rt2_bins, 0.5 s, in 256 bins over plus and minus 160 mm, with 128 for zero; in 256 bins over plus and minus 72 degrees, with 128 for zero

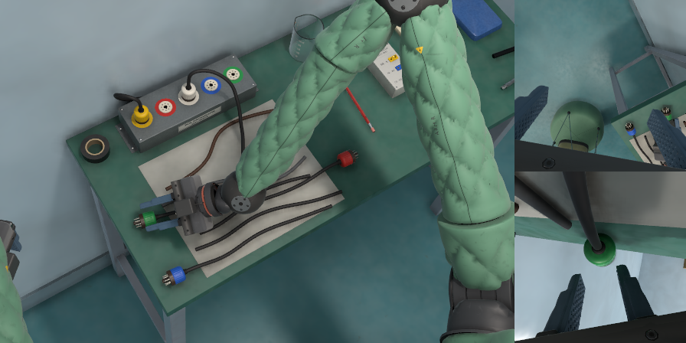R 727 -301 47, 85 28 -45, -47 78 -40, 36. L 875 -33 319, 0 0 -100, 0 -100 0, 110. Camera 504 235 1424, 2 -45 -89, -97 -22 9

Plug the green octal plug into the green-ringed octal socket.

0 130 125 111 128 128 128 170 128 128 128 128 128 128 0
